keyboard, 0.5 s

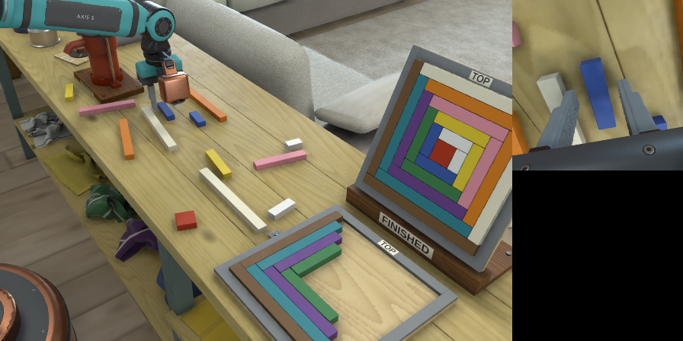R -255 689 1234, 0 100 0, 89 0 45, 42. Base. Camera 719, -1 60 80, 100 1 0

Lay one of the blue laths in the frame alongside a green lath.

> f4
